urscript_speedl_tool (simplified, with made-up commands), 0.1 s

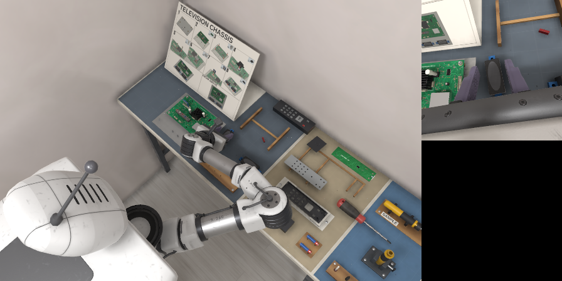R -74 1228 717, 45 68 58, 79 0 -61, 44. Base. Camera 1282, -9 87 49, 99 10 0

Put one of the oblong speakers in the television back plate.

speedl(in_tool([-0.067, 0.000, 0.061, 0.00, 0.00, 0.00]), a=5)
rq_move(153)
set_base([0.000, 0.000, 0.00])
